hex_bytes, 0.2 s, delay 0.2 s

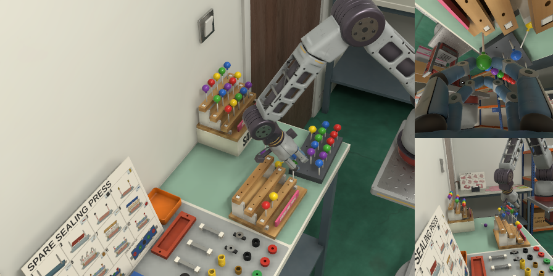R 202 1208 1186, 50 84 22, -37 -2 93, 20, tips 19 -18 146, 18 18 146, -18 5 146, -18 -6 146. Base. Camera 1350, -4 68 73, 100 7 0

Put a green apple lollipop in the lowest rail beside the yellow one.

91175F7547D38257BEF47800800800800800800800800800800800800800800800
